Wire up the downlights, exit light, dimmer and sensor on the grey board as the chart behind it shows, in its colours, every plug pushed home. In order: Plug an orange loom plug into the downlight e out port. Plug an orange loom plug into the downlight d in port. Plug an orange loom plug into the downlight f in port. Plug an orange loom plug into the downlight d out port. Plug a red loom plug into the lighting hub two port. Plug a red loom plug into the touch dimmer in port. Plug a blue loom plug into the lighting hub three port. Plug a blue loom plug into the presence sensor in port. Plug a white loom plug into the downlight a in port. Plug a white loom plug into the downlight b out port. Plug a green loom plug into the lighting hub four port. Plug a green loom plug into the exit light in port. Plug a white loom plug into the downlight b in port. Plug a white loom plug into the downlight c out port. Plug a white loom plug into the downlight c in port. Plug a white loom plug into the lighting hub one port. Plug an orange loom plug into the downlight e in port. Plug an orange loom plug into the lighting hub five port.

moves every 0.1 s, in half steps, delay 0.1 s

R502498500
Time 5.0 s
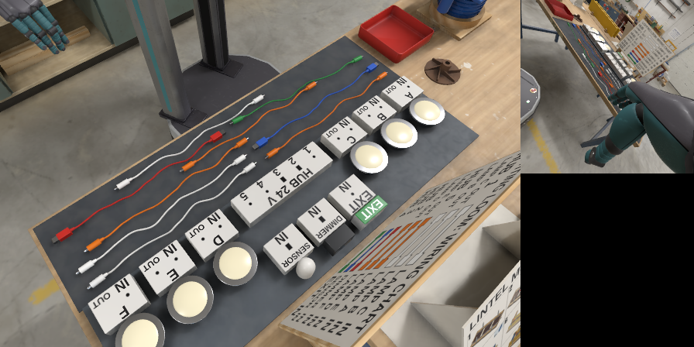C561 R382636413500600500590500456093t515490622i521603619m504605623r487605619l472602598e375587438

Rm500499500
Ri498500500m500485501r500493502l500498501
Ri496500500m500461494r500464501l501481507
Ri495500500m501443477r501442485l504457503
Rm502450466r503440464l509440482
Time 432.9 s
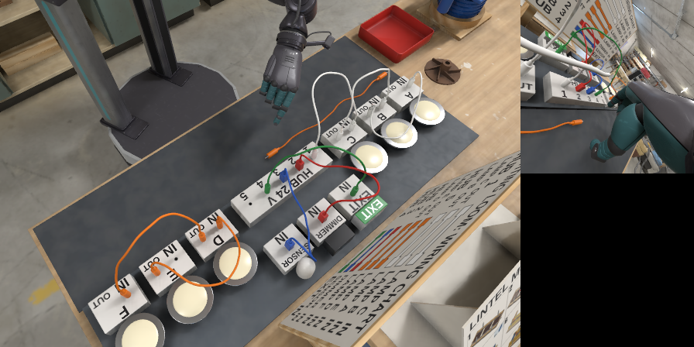C561 R510662382470590470497467406043t515505621i515590622m506536586r491532578l482532570e503620439

R499504497505476526500
R499502497505476526500
R499502497504478528500
R499504497504478528500
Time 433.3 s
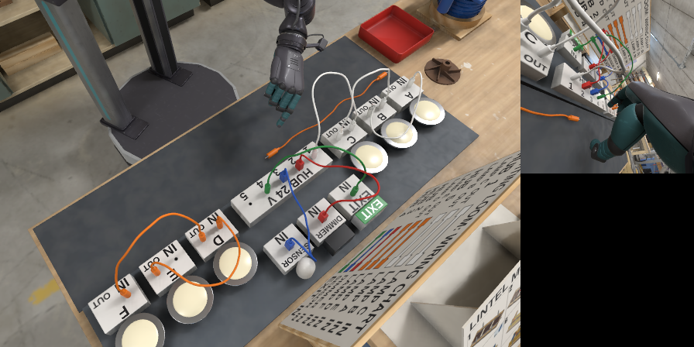C561 R509663381458584466521472406043t515505621i515590622m506536586r491532578l482532570e503621439

R499504497504476528500
R499504497505476526500
R499504497506476528500
R498504496505476529500
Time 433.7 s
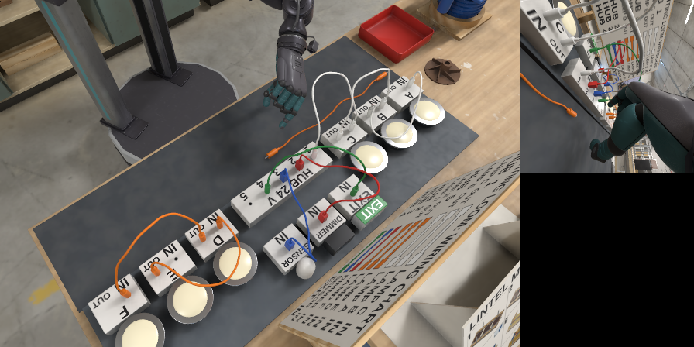C561 R509663381447575460542482411043t515505621i515590622m506536586r491532578l482532570e502622440

R498504496505478526500
R496504495502480523500
R496504495503484518500
R496504495503490514500
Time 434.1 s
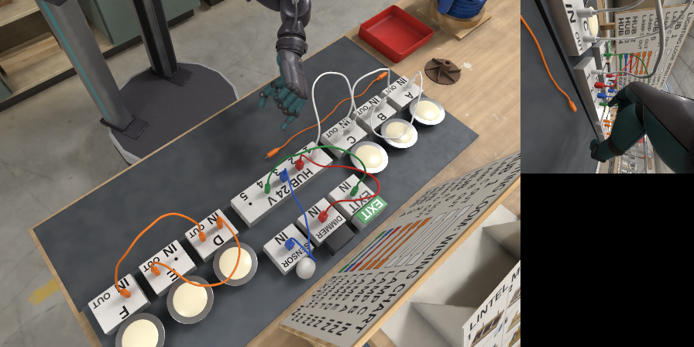C561 R508663380441565453559495419043t515505621i515590622m506536586r491532578l482532570e501623440

R498502496502494508500
R499502497500496504500
hold
hold
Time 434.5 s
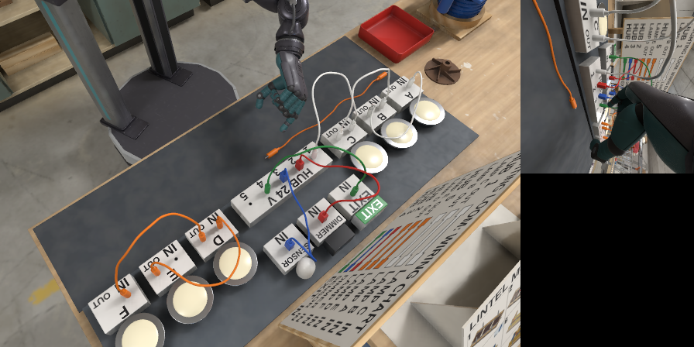C561 R507664379439562450563500422043t515505621i515590622m506536586r491532578l482532570e500624440

hold
R498516496
R497534493
R496542491
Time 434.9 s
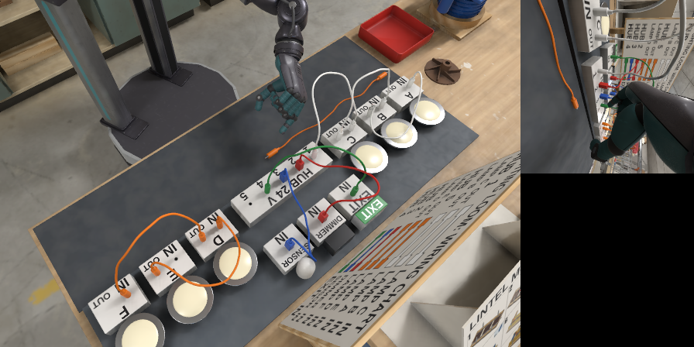C561 R506666379439561450563500423043t515505621i515590622m506536586r491532578l482532570e500625439

R496542491501500498500
R496542491
R495544492
R495544492
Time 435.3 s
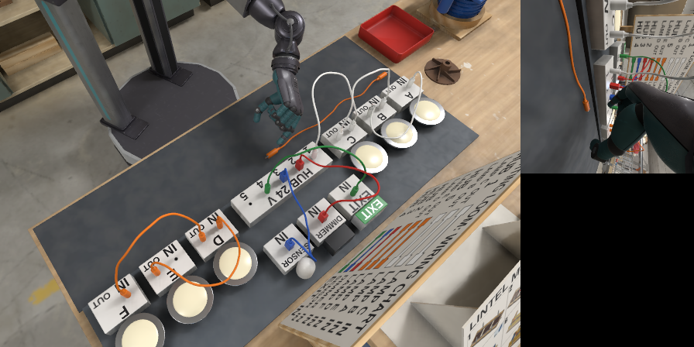C561 R506674377439562450563500423043t515505621i515590622m506536586r491532578l482532570e499632438

R496542491
R495542497
R492540505
R485526517
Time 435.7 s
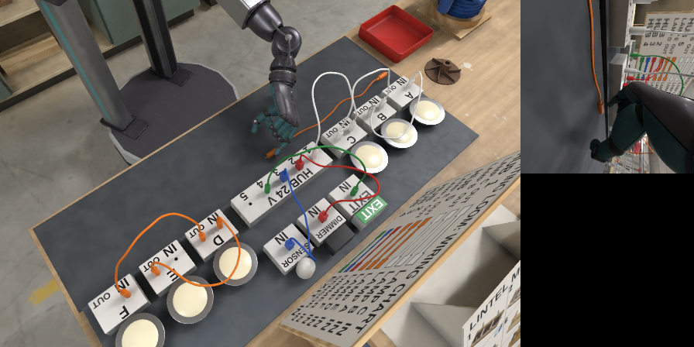C561 R504685376439562450563500423043t515505621i515590622m506536586r491532578l482532570e499640436

R479510527
R477498530
R481490523
R491478511
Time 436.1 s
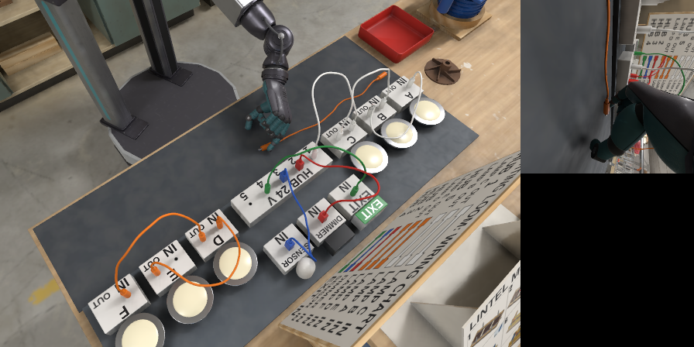C561 R500686382439562450563500423043t515505621i515590622m506536586r491532578l482532570e494642441

R500472500
R502480497
R502494497
hold
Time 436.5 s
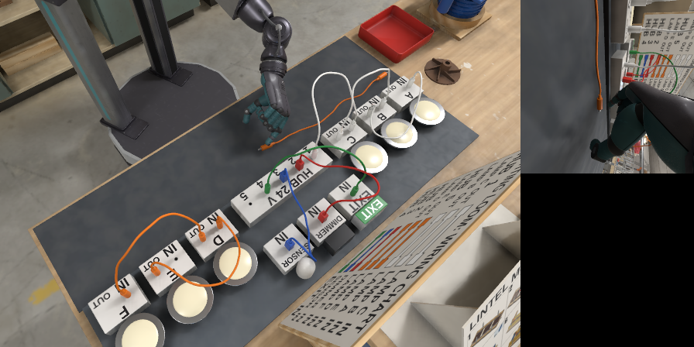C561 R499682382439562450563500423043t515505621i515590622m506536586r491532578l482532570e493638442

hold
R511484493500506500500t500501499i500499497
R521468485500512500500t500505492i500495492
R528456477500514500500t500508488i500492488
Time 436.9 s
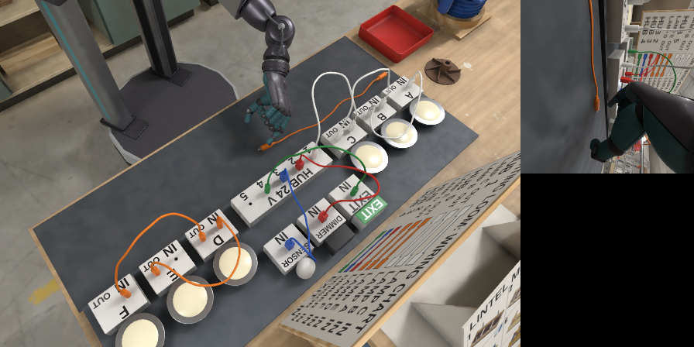C561 R501679381438562452561500421042t515506620i515589620m506536586r491532578l482532570e495637442

R530452474500516500500t501510488i502491487
R525460478499514502500t501510492i502490491
R518472485499510502500t502510494i502490495
R510484492t501510497i501490499
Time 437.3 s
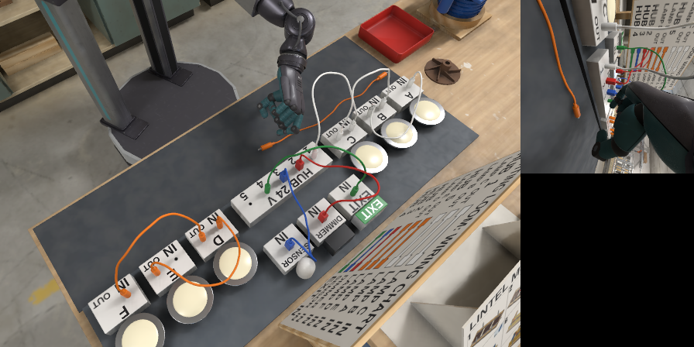C561 R506670377433561459552500415023t516519606i517577606m506536586r491532578l482532570e504630436

R505494496500502500500t501506499i501494500
R501500498t500504500i500495500
hold
hold
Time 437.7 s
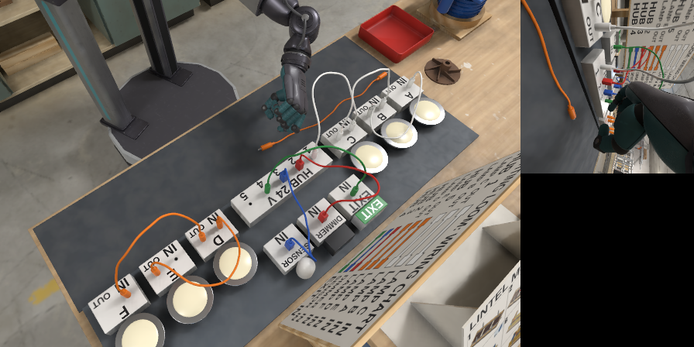C561 R507669377432562460551500414011t517527604i517568606m506536586r491532578l482532570e506628434

hold
R499518497500502500500t500501499i501495498m500500499r500499499l501500500
R496536495500506500500t500500499i500499500m500500501l501500501
R493550493500508500500i500498499m500500501r500500499l501500500
R493558493500508500500t501501500i500502500r500501500l500500501
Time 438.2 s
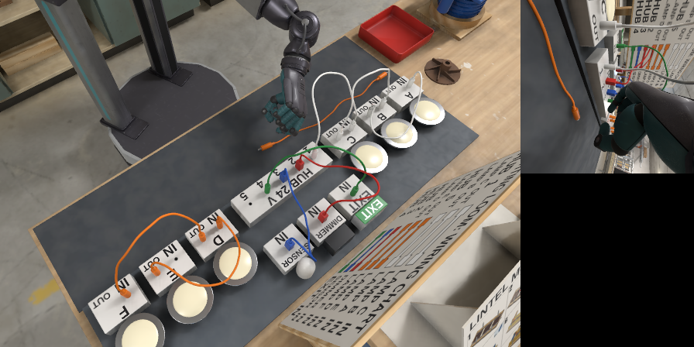C561 R506673376431561461549500413008t517528604i518565605m506536586r491531578l482532570e507632434

R493560493500506500500r500501500
R494554494500506500500r500499500
R496544495r500499500
R496532495502502501500
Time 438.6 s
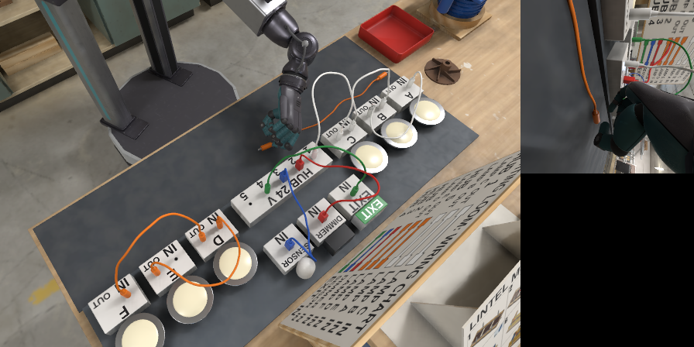C561 R504685375429561465545500410008t518529604i518567605m506536587r491532579l482532570e508642432

R497520498r500500499
R498510499
Rt500499500
Rt500499501
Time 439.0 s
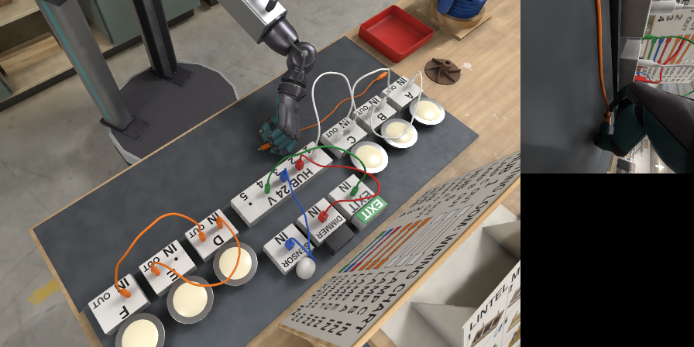C561 R504690375429561466544500410007t518529603i518567605m506536587r491531578l482532571e508646431

Ri500500501
R501504498500500500500
hold
Rt500501500i500499500
Rt500505500i500496500
hold
Ri501495500
Ri501495499
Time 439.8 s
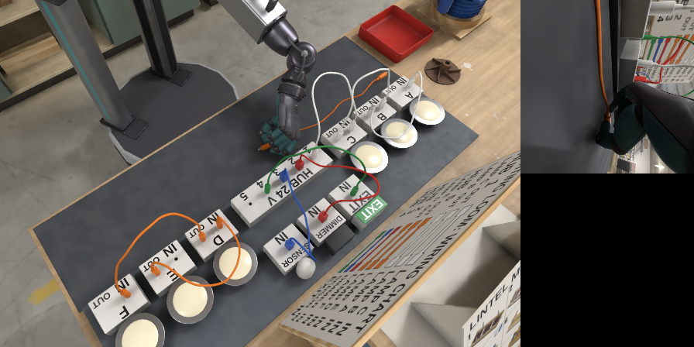C561 R504689375429561465544500410003t517533604i518565605m506536587r491531578l482532571e508646431

Ri501495499
Rt500502500i501495499
Rt500502500i501495499
Rt501503500i501495499
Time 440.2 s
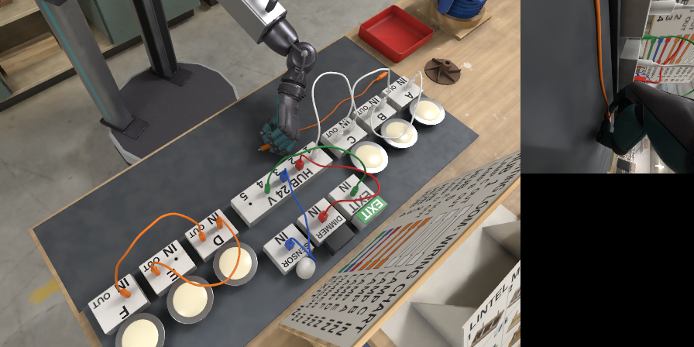C561 R504689374429561465544500410000t517535604i518563605m506536587r491531578l482532571e508646431

Ri501495499
Rt500501500i501495499
Rt501504497i501494496m500499498r500500498l501500499
Rt502510493i503488492m501498496r500499496l502500497
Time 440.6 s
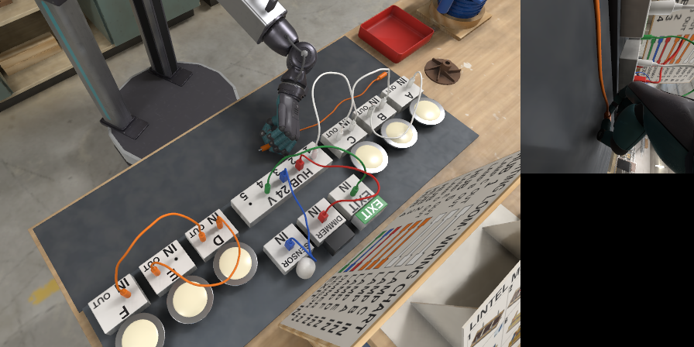C561 R504689375429561465544500410000t517536604i518561605m506536587r491531578l482532571e508646431

Rt502515490i504483489m501498496r500499496l502499496
Ri503485490m500498496r500499496l502499496
Rt502516491i502485491m500498496r500499496l502499496
Rm500498496r500499496l501499496
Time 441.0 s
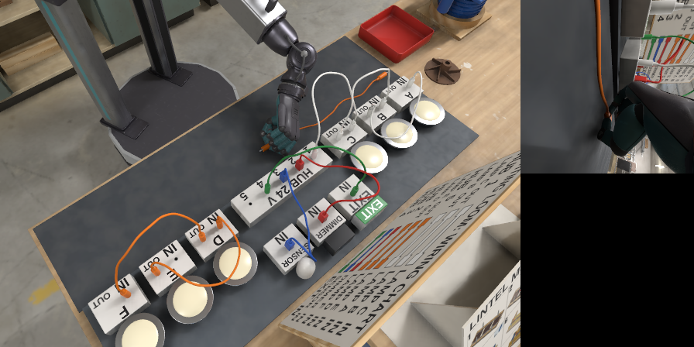C561 R504690375429561466544500410000t517537603i519559603m507534582r491530574l483531566e508646431

Rm500499496r500499496l501499496
Rt503516490m500499496r500499496l501500497
Rm500499496r500499496l501500497
Rm500499496r500499496
hold
Rt503516489m500500497r500500496l500501499
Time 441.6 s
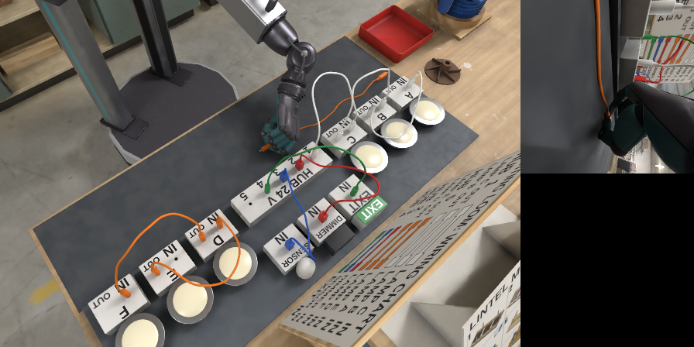C561 R504690375429561466544500410000t517538603i519559603m507531574r492528568l484530559e508646431

hold
hold
Rm500501499r500500497l501500505
Rr500500498l501499504
Rl501499504
Rl501500504
Rl501500504
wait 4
R500500500
R500496500
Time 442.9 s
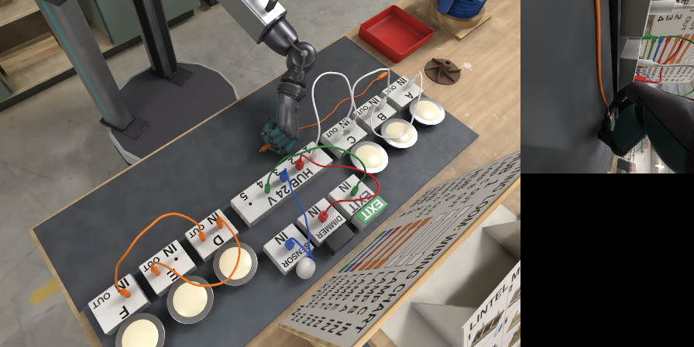C561 R504690375429561466544500410000t517538603i519559603m507532571r492529567l483529562e508646431

R501490498
R501482498
R501472498499502497500
R500464500498506492500
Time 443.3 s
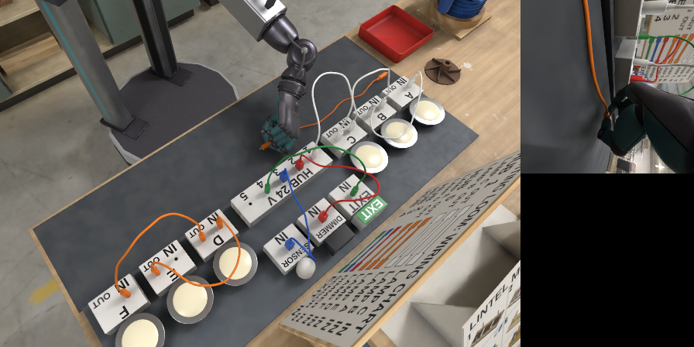C561 R504687375429561466544500410000t518538604i519559603m507532571r492529567l483529562e508644431

R493454496497512486500
R484446488494516482500
R467456477493518477500
R451470465492520474500
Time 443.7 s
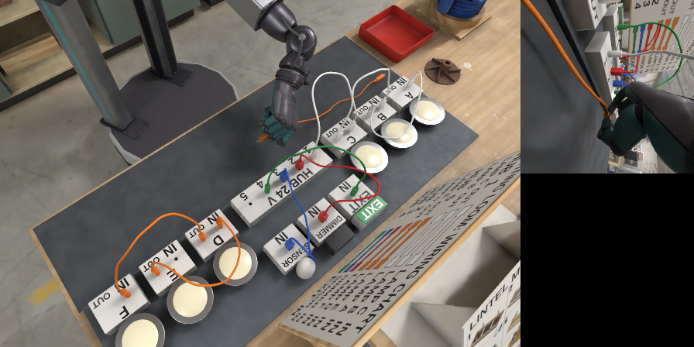C561 R501677373433568470535493406000t518538604i519559603m507532571r492529567l483529562e506635430

R439484458492522471500
R436492456492524471500
R436496456492524471500
R436496456492522471500
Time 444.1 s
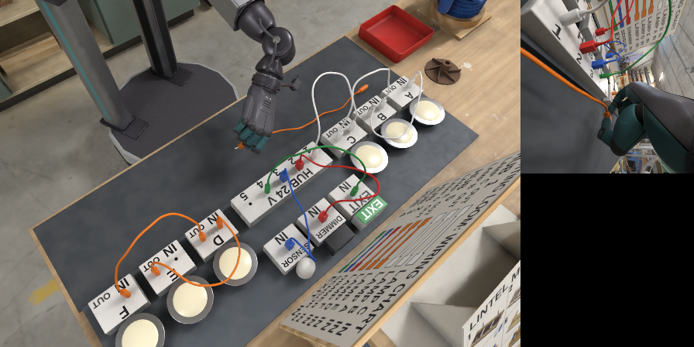C561 R489674365445580476515482403000t518538604i519559603m507532571r492529567l483529562e495630422

R433494456492522471500
R433494456491522473500
R435496457491524473500
R435496457492524471500
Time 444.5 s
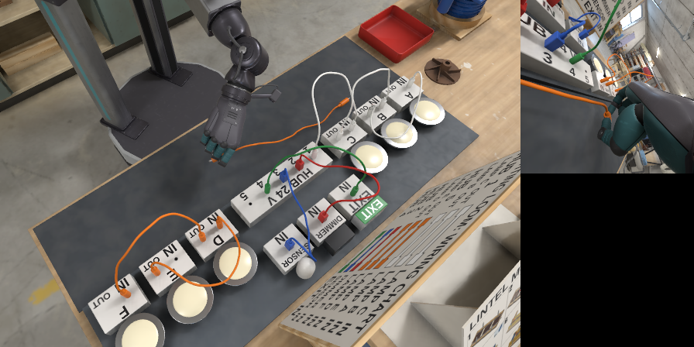C561 R474673355460589479494475403000t518538604i519559603m507532571r492529567l483529562e481628414

R435496457492522471500
R436496456492522471500
R435496457491522473500
R435496457491524473500
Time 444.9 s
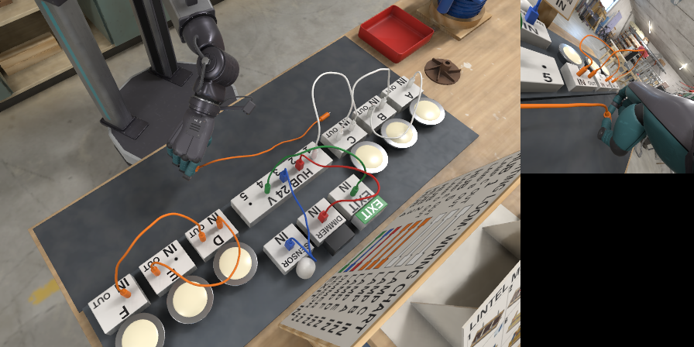C561 R461673346476595479472473408000t518538604i519559603m507532571r492529567l483529562e468626406

R435496457492524471500
R435496457492522471500
R434496459491522473500
R435496457491522473500
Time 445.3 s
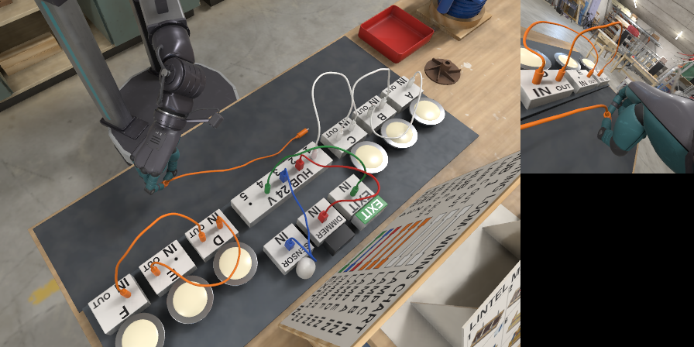C561 R449672338491597477454475415000t518538604i519559603m507532571r492529567l483529562e455624398

R442496457492522471500
R452494456492524471500
R478492456492524471500
R504490451492524471500
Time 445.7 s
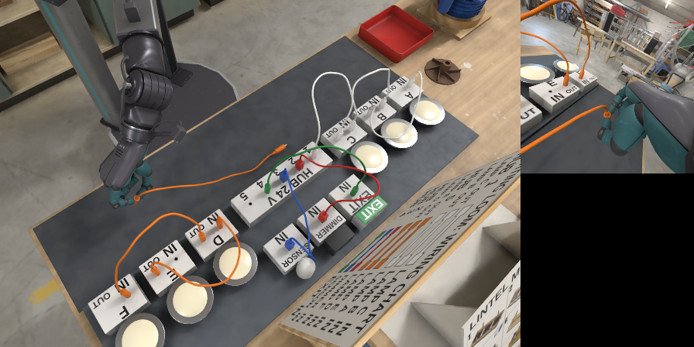C561 R436671328509595470433484428000t518538604i519559603m507532571r492529567l483529562e443623390

R532486449492522471500
R550484446491522473500
R559482447491522473500
R559484447492522471500
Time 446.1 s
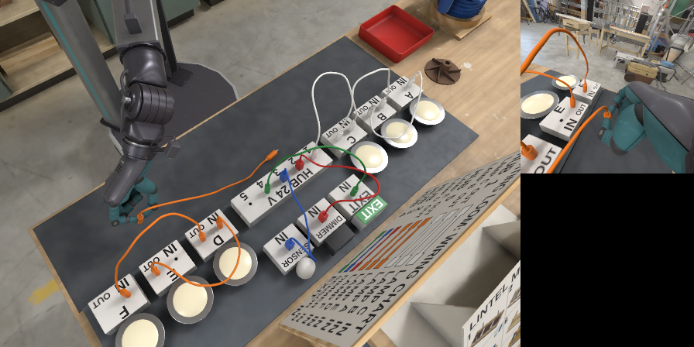C561 R443668316523589461420495441000t518538604i519559603m507532571r492529567l483529562e445621379

R556490448492522471500
R554498451492520474500
R546514460493516477500
R532528471494512482500
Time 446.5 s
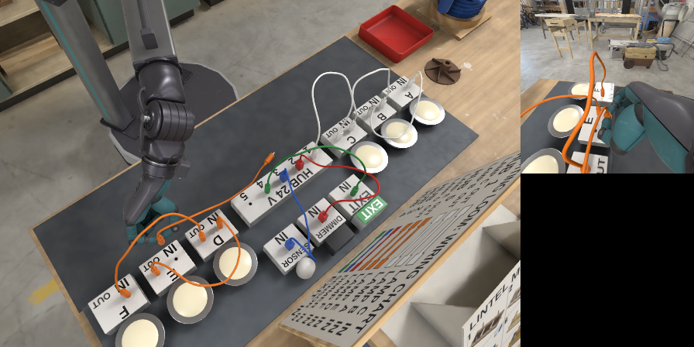C561 R454666306533582453412508453000t518538604i519559603m507532571r492529567l483529562e454620369

R520532482496508491500
R511526493498504496500
R506514499
R503504499500500500500
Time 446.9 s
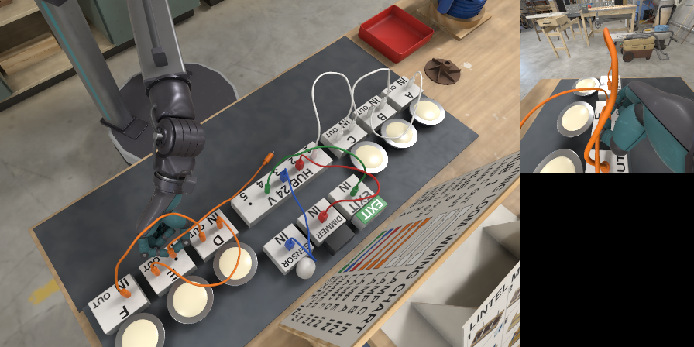C561 R459672301536577448410514459000t518538604i519559603m507532571r492529567l483529562e458626365

hold
hold
R502504501
R502508501
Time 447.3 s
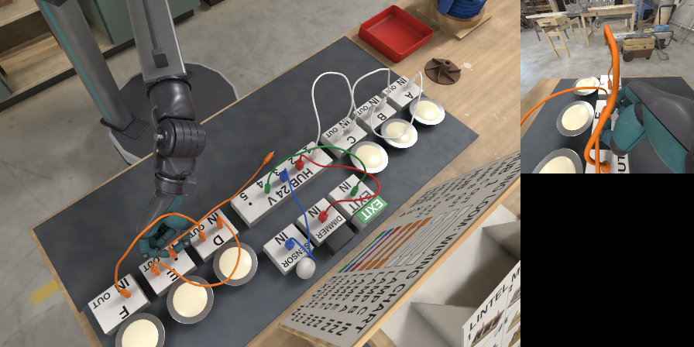C561 R459673301536577448410514459000t518538604i519559603m507532571r492529567l483529562e458627364

R502508501
R502506501
R502506501
R502506501
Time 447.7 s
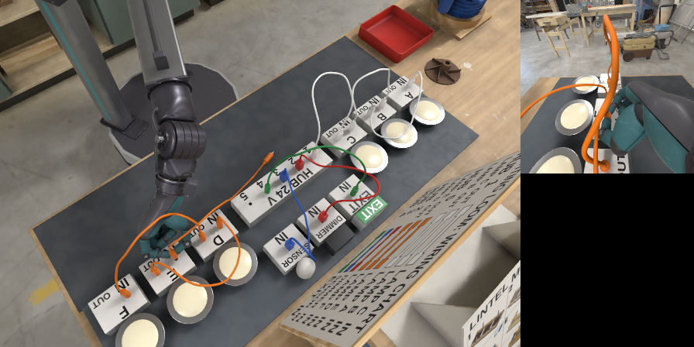C561 R459674301536577448410514459000t518538604i519559603m507532571r492529567l483529562e458628365

R501506498
R501506498
R502506501
R502506501
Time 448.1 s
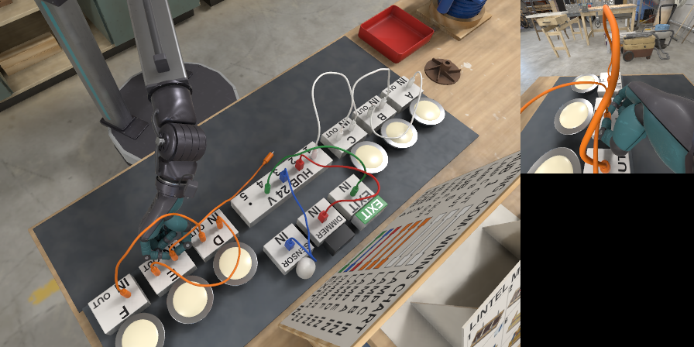C561 R459675301536577448410514459000t518538604i519559603m507532571r492529567l483529562e458629364

hold
R502502501500502500500
R502502501
hold
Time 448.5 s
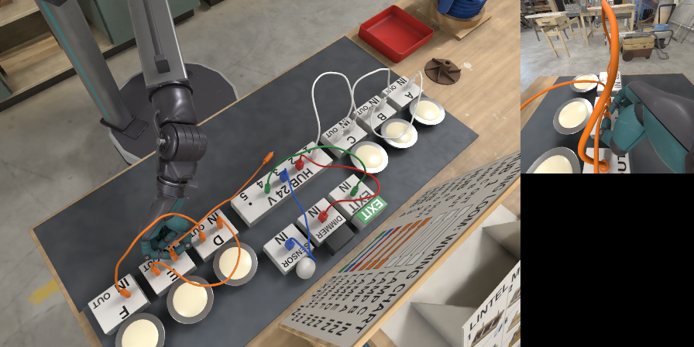C561 R459676301536577448410514459000t518538604i519559603m507532571r492529567l483529562e458630365

hold
R503506499t500506497i500494498m500503514r499502510l500503508
R503510499t501514492i502488493m500502510r499502506l500502505
R503512499t502520487i504483488m500501503r499501500l501502500
R504512498m500499496r500499496l502500496
